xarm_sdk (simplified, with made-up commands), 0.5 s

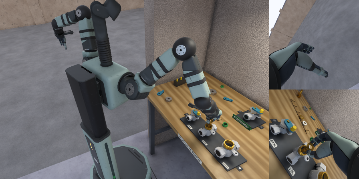R 317 -501 117, 4 3 -100, 100 -8 4, 22, tips 13 22 104, 20 58 105, 5 56 105, -8 36 46. L 74 629 319, 0 3 -100, -31 -95 -3, 81, tips 13 10 103, 18 -89 104, 3 -89 105, -11 -90 102. Base. Camera -384 -748 810, 52 63 -58, 74 -67 -7
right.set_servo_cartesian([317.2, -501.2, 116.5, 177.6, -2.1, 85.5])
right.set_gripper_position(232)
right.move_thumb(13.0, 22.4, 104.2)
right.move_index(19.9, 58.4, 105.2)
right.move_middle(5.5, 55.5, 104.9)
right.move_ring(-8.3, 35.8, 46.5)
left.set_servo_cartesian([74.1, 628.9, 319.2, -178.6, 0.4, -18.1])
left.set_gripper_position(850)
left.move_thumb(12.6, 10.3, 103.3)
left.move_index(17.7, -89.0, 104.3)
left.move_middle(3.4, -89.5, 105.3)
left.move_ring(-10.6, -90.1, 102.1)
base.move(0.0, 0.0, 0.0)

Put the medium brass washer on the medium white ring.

right.set_servo_cartesian([317.4, -502.3, 106.8, 177.7, -2.0, 85.6])
right.set_gripper_position(75)
right.move_thumb(14.1, 30.4, 102.2)
right.move_index(19.3, 53.7, 104.3)
right.move_middle(5.4, 52.6, 103.9)
right.move_ring(-8.3, 35.8, 46.4)
left.set_servo_cartesian([74.5, 629.0, 319.2, -178.6, 0.3, -18.1])
base.move(-0.1, 0.0, 0.0)
